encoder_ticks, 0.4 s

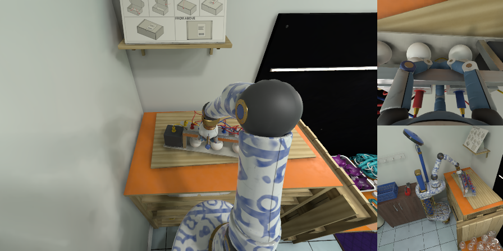R joints -2 20 3 117 -9 30 -37, 514 27 981, 24 -4 -97, 63 77 12, 0, tips 0 -6 133, 5 2 134, -5 3 134. Torso joints 571. Base. Head -3 46. Camera 21 148 1597, 70 -4 -72, -5 -100 0
2022,2270,2086,3383,1941,2386,1624,0,0,-6,133,5,2,134,-5,3,134,571,0,0,2048,2014,2569

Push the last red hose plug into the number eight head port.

2059,2295,2096,3322,1954,2421,1566,37,0,19,107,-27,-15,89,26,-15,90,572,0,0,2048,2014,2570
